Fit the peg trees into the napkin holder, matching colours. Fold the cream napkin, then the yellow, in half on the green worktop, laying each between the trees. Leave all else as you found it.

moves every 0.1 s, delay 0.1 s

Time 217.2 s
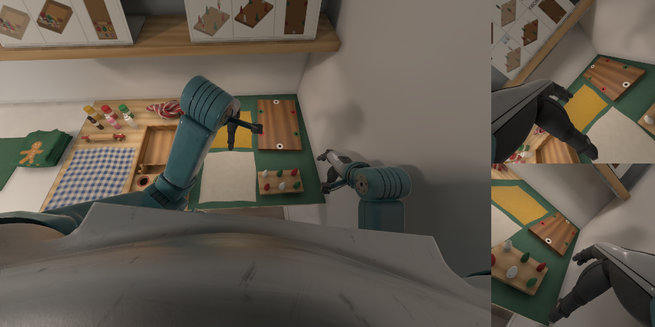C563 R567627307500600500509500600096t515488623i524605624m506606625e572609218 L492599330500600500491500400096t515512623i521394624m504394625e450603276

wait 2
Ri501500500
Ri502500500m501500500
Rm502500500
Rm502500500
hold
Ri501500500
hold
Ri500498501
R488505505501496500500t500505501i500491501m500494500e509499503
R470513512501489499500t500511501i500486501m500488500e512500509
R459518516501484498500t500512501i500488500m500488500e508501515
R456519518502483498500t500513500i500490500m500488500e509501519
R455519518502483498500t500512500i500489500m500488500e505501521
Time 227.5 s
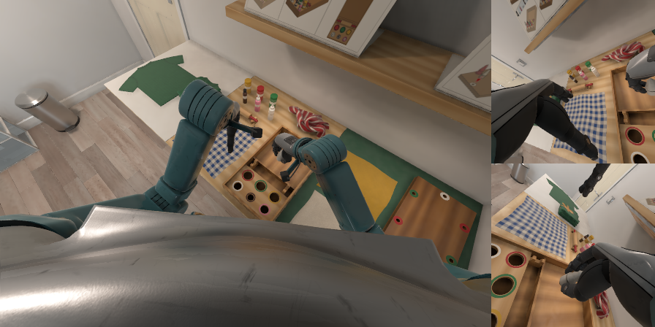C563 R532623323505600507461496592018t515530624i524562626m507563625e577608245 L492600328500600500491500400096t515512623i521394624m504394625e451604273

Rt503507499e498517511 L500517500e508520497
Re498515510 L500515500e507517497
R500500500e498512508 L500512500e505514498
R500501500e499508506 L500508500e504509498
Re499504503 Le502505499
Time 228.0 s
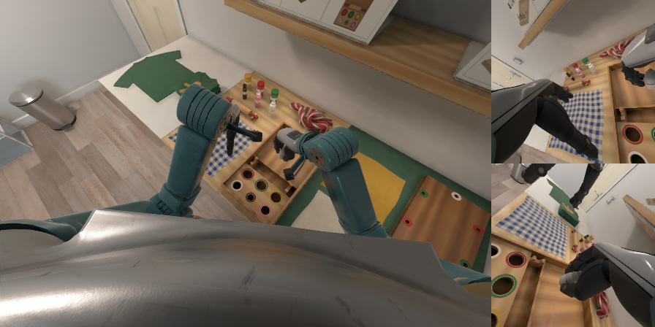C563 R532616320505600507461496592018t517530625i524562626m507562625e576608247 L492599326500600500491500400096t515512623i521394624m504394625e454605269

L500501500
hold
Rt500507499m500499500
hold
hold
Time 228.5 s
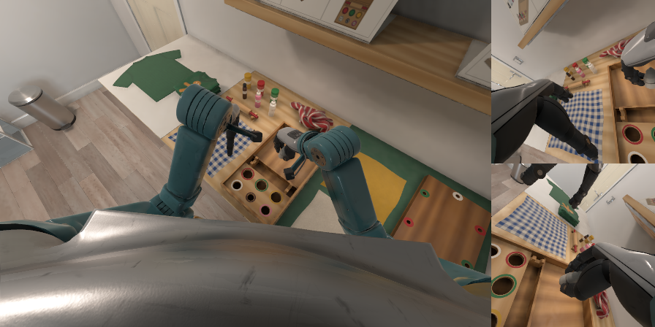C563 R532616320505600507461496592018t516530625i524562626m507562625e576608247 L492599326500600500491500400096t515512623i521394624m504394625e454605269

R514502498500504500500
R536505494500510500500
R550507492500514500500
R554507491500514500500
R554507491500514500500
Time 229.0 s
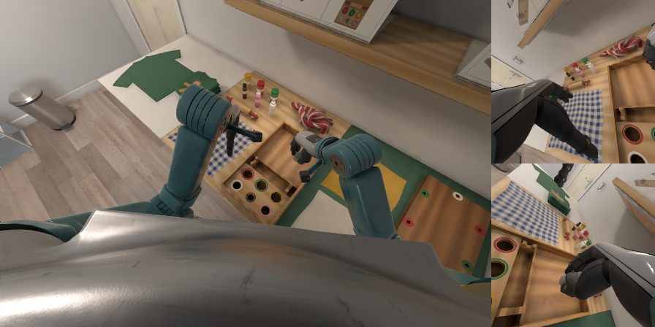C563 R553618317506600505480496598018t516530625i524562626m507562625e585607237 L492599326500600500491500400096t515512623i521394624m504394625e454605269

R554507491500515499500
R554507491500515499500
R553507492500515499500
R553507492500515500500
R553508492500515500500
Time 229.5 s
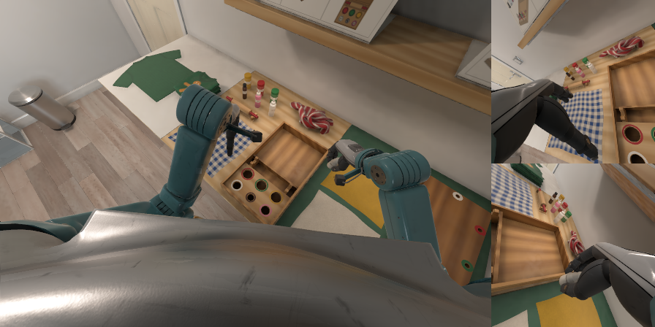C563 R579622313507600504505496600018t516530625i524562626m507562625e594603223 L492599325500600500491500400096t515512623i521394624m504394625e454605269

R554508491500515499500
R554507491500515499500
R554506491500514499500
R553507492500514499500
R553508492500515500500
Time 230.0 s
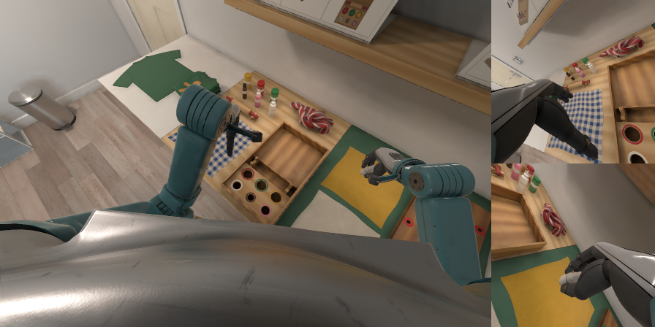C563 R609625308508600502531496595018t516530625i524562626m507562625e599599215 L492599326500600500491500400096t515512623i521394624m504394625e454605269

R554507491500515500500
R554507491500515499500
R553507491500515499500
R553507492500515499500t501508498i499495499
R554507492500515499500
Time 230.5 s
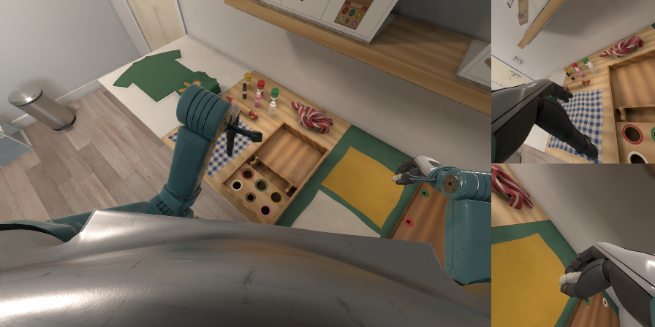C563 R640630303508600499559496581018t516530625i524562626m507563625e602598215 L492599326500600500491500400096t515512623i521394624m504394625e454605269

R554506492500514500500
R553506491500514500500
R553506492500515499500
R554507492500515499500
R554507492500515499500
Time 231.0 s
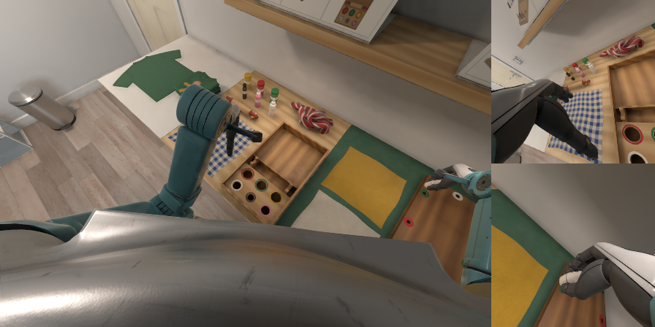C563 R667633299507600497576496564018t516530625i524562626m507563625e608595223 L492599326500600500491500400096t515512623i521394624m504394625e454605269

R554507491500515499500
R553507491500515499500
R553506492499515499500
R545506493499513499500
R533505495500510499500
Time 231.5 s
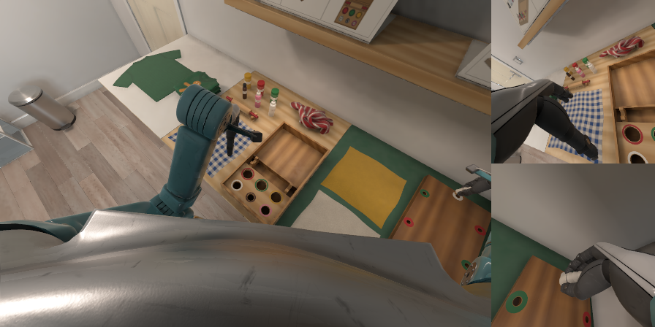C563 R696637294506600495592496540018t516530625i524562626m507563625e616587237 L492599325500600500491500400096t515512623i521394624m504394625e454605269

R521509497500506499500
R514514498500503499500
R508513499
R503507500
R501502500
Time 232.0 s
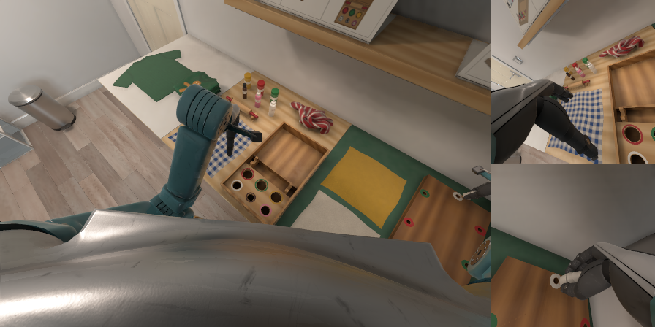C563 R701642294507600495593496536018t516530625i524562626m507563625e619584243 L492599325500600500491500400096t515512623i521394624m504394625e454605269

R500501500
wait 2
R500500501
R500502502500500501500
R501503504
R501504504500500501500
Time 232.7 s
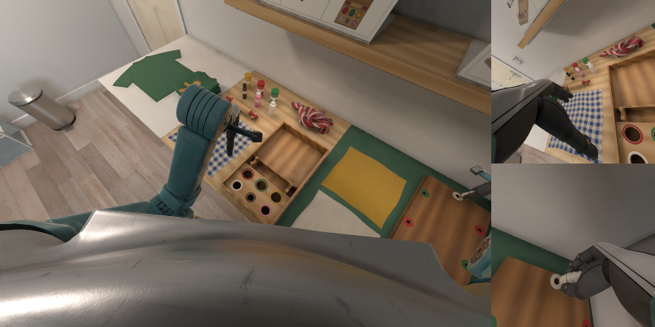C563 R701643294506600495593496536018t516530625i524562626m507563625e619583245 L492599326500600500491500400096t515512623i521394624m504394625e454605269

R501505504500500501500
R501506503500500501500
R500508501
R500509500
R500509500
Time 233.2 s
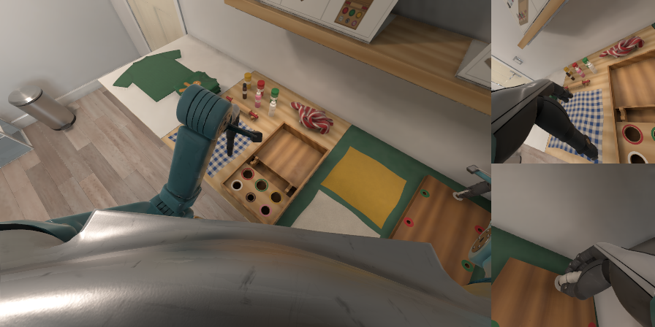C563 R702647296505600494593498536018t516530625i524562626m507563625e619581249 L492599326500600500491500400096t515512623i521394624m504394625e454605269

R500505500
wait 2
R500501500t500504499i499497499m500499500
Rt500499500i500499500m500499500
Ri500501500m500501500
Rt500499500i500502500m500502500
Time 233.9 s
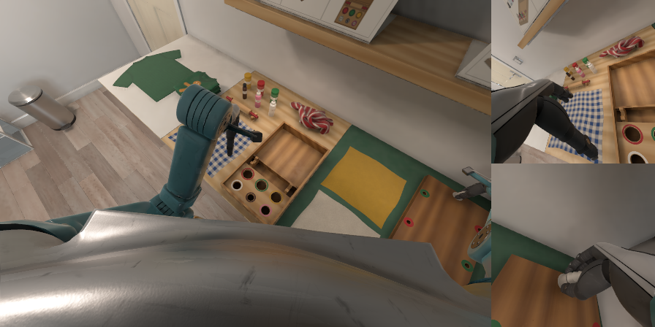C563 R702648296505600495593497536020t516529625i524563626m507563626e619581250 L492599326500600500491500400096t515512623i521394624m504394625e454605269

Rt500498500i500503500m500503500
Rt500497500i500503500m500503500
Rt500493500i500508500m500508500
Rt500490500i500511500m500511500
hold
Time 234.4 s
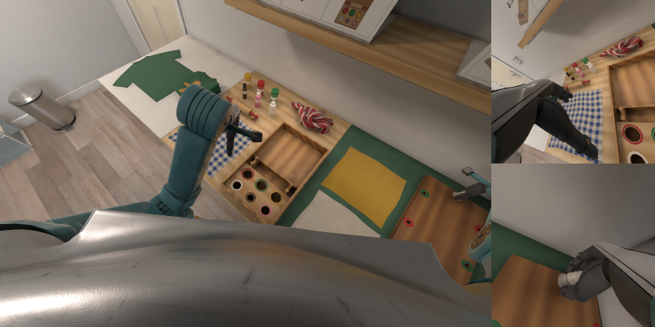C563 R702648296505600495593498536035t515522625i524572626m507572626e619581250 L492599326500600500491500400096t515512623i521394624m504394625e454605269

Ri499505499
Ri499501499
hold
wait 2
R500492500503500498500
R499478499507500494500
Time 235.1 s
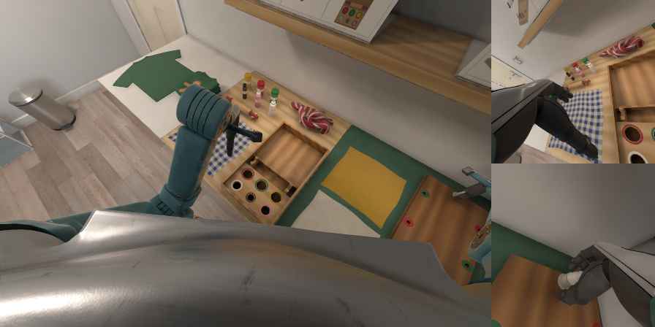C563 R702646296507600498593494536044t515517625i524576625m507577626e619582248 L492599325500600500491500400096t515512623i521394624m504394625e454605269

R498467498511500490500
R497461497513500488500
R494461494512500489500
R485472482508500493500
R475484468503501498500
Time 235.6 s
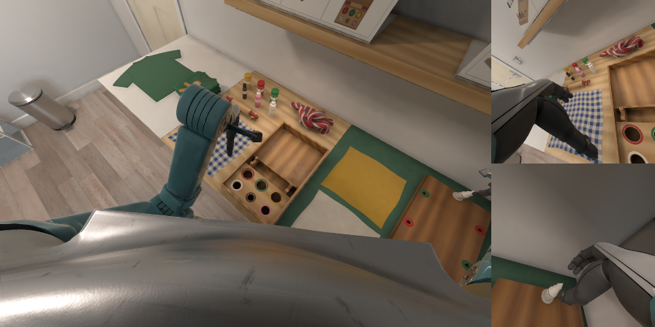C563 R699629293523596515590473533044t515517625i524576625m507577626e612592228 L492599325500600500491500400096t515512623i521394624m504394625e454605269

R468493460499502501500
R466498458498502503500
R465501458497502503500
R465501458496502503500
R465500457496502503500
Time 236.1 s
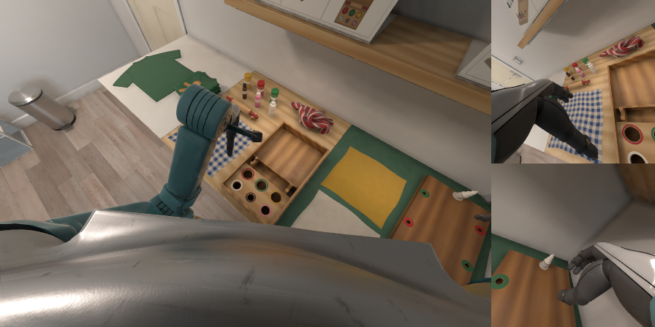C563 R681627270521597511592477531044t515517625i524576625m507577626e597597207 L492599326500600500491500400096t515512623i521394624m504394625e454605269

R466500457497502504500
R466501458497502504500
R465501458496502503500
R465500458496502503500e466490467
R465500458497502504500e465486467
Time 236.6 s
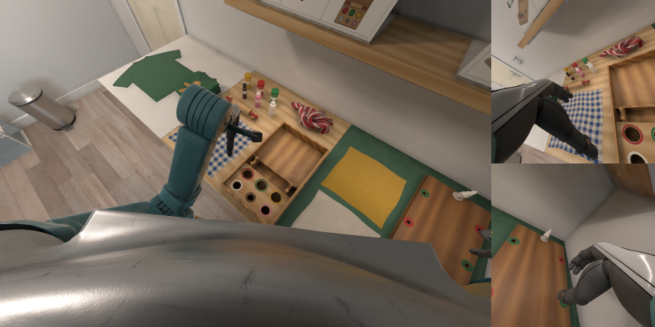C563 R662626247516599505594483528044t515517625i524576625m507577626e579595188 L492599325500600500491500400096t515512623i521394624m504394625e454605269

R465500458497502504500
R466500458497502503500
R466500458497502503500e460477473
R466500458497502503500e466463467
R466500458497502503500e471449463
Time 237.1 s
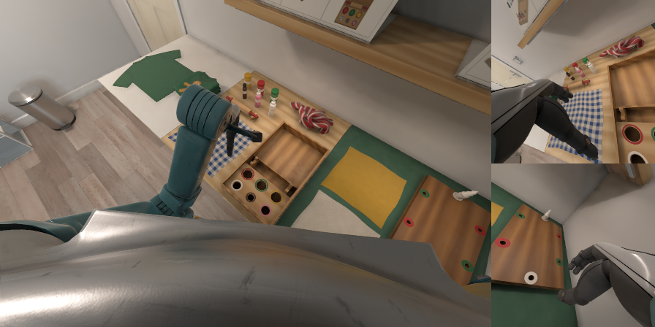C563 R642626222510599498596490525044t515517625i524576625m507577626e559582172 L492599325500600500491500400096t515512623i521394624m504394625e454605269

R466500459497502503500e473443467
R469501463497502503500e476449477
R474505469497502503500e474470491
R483513479
R491517489
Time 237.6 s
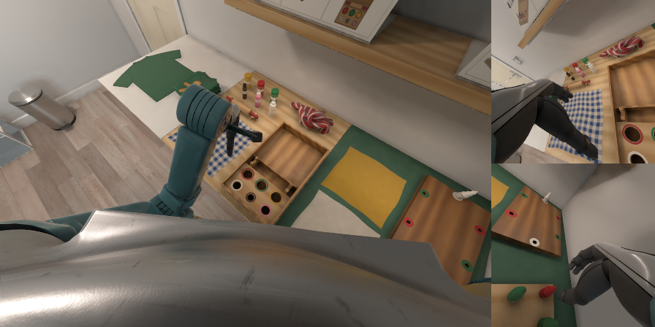C563 R628629206507600494597495523044t515517625i524576625m507577626e545563163 L492599325500600500491500400096t515512623i521394624m504394625e454605269

R497513496e498500500
R500506499e503498498
Re503499499
hold
hold
R500503501t500502499m500499499
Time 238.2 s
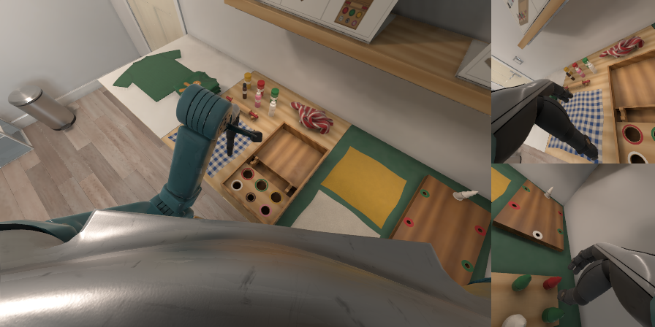C563 R628632205506600494597495523044t515517625i524576625m507577626e545563163 L492599326500600500491500400096t515512623i521394624m504394625e454605269

R503515504t500507499i500496500m500494499e508507501
R505527506t500506500m500495500e514511501
R504528505i500496500m500496500e516509501
R501523502t500503500i500496500m500496500e511505500
R499520500t500501499i500499500m500499500e510503500
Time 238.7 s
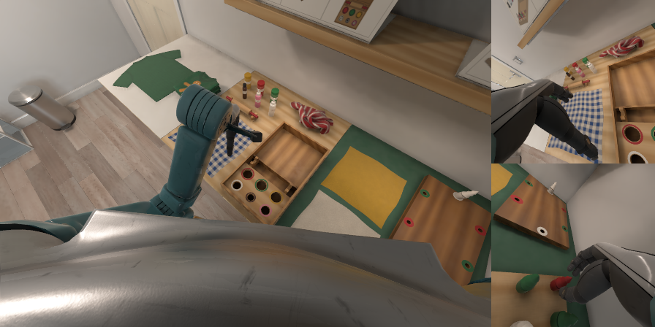C563 R629642207506600494597495523033t516523625i523572625m507571625e550567163 L492599326500600500491500400096t515512623i521394624m504394625e454605269

R499518500t500506499i500498500m500497500e509504501
R500511500t499499500i500501500m500501500
Rt500503500i500498500m500499500
Rt500498500
Rt500502500i500499500
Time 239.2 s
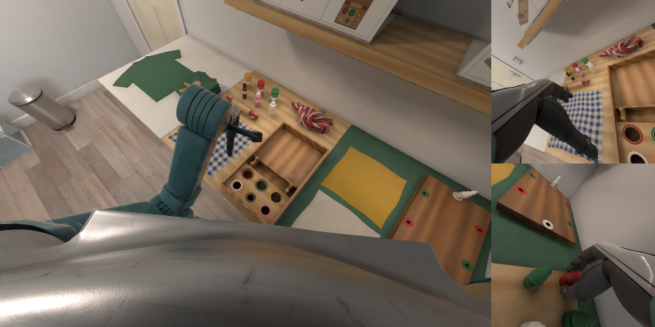C563 R629648207506600494597495523026t515527624i523569625m507568625e552568163 L492599326500600500491500400096t515512623i521394624m504394625e454605269

Ri500498500m500498500
Rt500503500i500496500m500496500
R500500500t500503500m500496500
Rt500503500i500496500m500496500
Rt500503500i500496500m500496500
Rt500498500i500496500m500496500
Rt500502500i500499500m500500499
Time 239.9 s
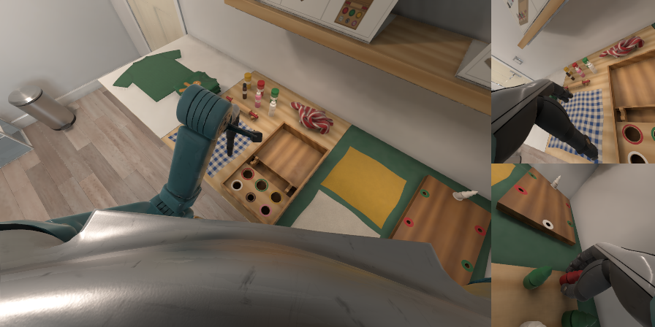C563 R629648207506600494597495523020t515528624i524563626m507562625e552568163 L492599326500600500491500400096t515512623i521394624m504394625e454605269

Rt500507498i500499499m500500499
R500499500i500500499
R500494500t501507498i500497499m500497499e506491495
R501487500t501505499e507485492
R503477502i499496499e500489495
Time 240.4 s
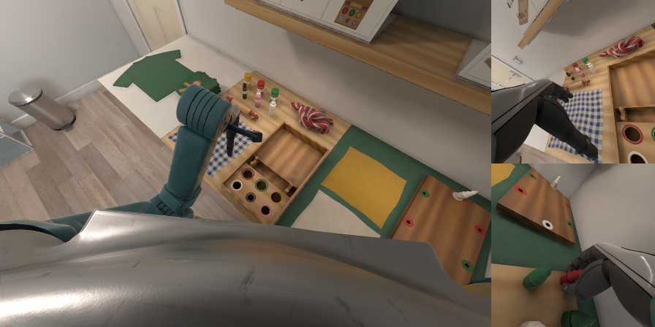C563 R629645207506600494597495523018t516531624i524564625m507563625e554565162 L492599325500600500491500400096t515512623i521394624m504394625e454605269

R507470506500499500500e497495498
R519476515500497501500m499497500e518501499
R533488525500494500500e542505500
R542497531500493500500e554510505
R544500533500493500500e554513511
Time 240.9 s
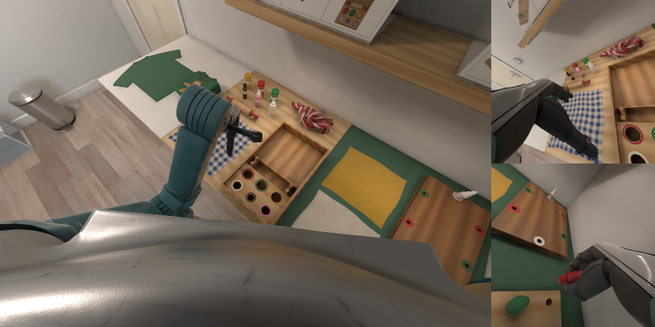C562 R640636215506600494596496529018t516530624i524563625m506562625e568566162 L492599326500600500491500400096t515512623i521394624m504394625e454605269

R543500533500493500500e546520518
R543501533500494499500e536530526
R543501533500494499500e535528529
R543501534500493500500e542514527
R543501533500493500500
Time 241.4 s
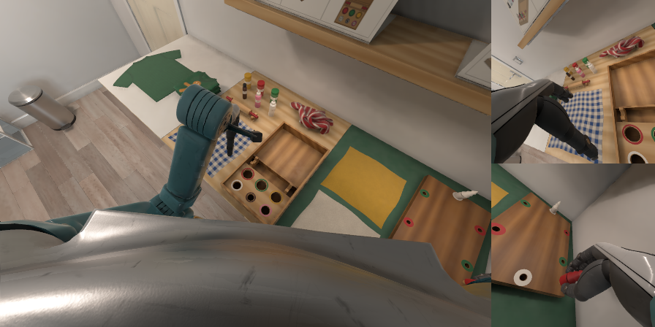C563 R663637233507600495592496540018t516530624i524563625m506562625e591577175 L492599325500600500491500400096t515512623i521394624m504394625e454605269

R543501533500493499500
R543501533500493499500
R543501533500493500500
R543501533500494500500
R543501533500494499500
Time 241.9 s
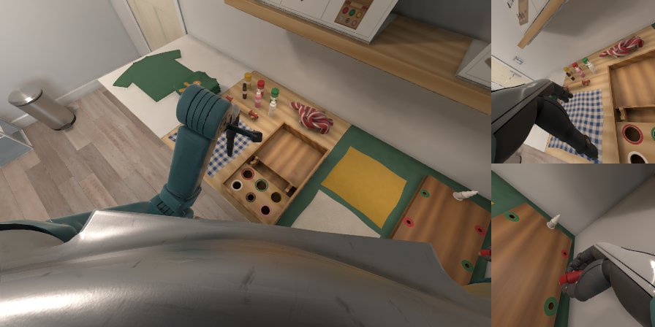C563 R686637251507600495586497552018t516530624i524563625m506562625e614574193 L492599325500600500491500400096t515512623i521394624m504394625e454605269

R539502530500493499500
R534503526500494500500
R523508517501496500500
R513513509
R505512503500500499500
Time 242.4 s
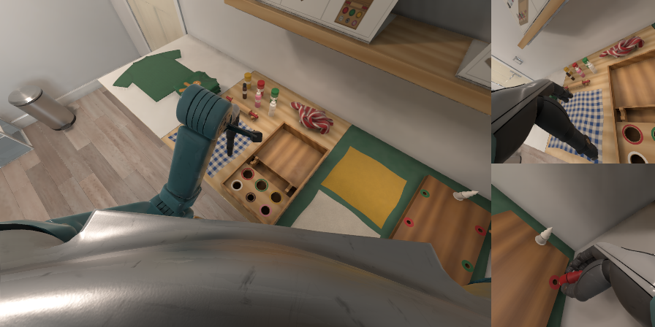C563 R704641265507600497580496560018t516530624i524563625m506562625e626571212 L492599325500600500491500400096t515512623i521394624m504394625e454605269

Rt499506499
R500502499
hold
Rt500505499i500498500m501498499
Rt500504499m501499499
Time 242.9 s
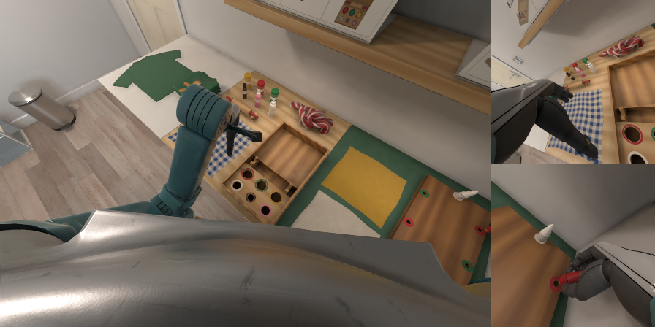C563 R704642265508600497580496560018t515530624i524564625m506562625e626572213 L492599325500600500491500400096t515512623i521394624m504394625e454605269

hold
R499502501
R498505501
R498506501
R499506501
